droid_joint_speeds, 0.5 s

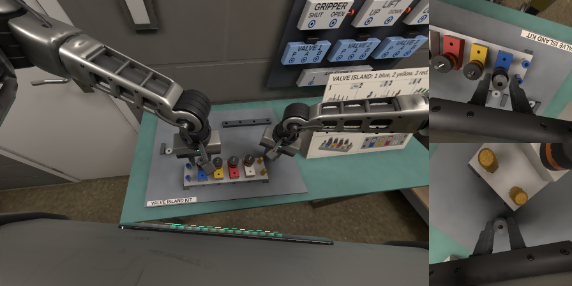R joints 84 45 -116 110 -106 63 -89, 376 -188 847, 0 0 -100, 36 93 0, 24. L joints 98 23 -116 124 -97 67 -67, 299 59 931, 0 0 -100, -20 98 0, 34. Torso joints 471. Base. Head 4 57. Camera 110 5 1330, 54 4 -84, 7 -100 0

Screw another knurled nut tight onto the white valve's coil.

[0.00, 0.00, 0.00, 0.00, 0.00, 0.00, 0.00, 0.99, -0.08, 0.05, 0.08, 0.01, -0.03, 0.08, 2.21, 0.69, -0.001, 0.000, 0.000, 0.000, 0.00, 0.00]
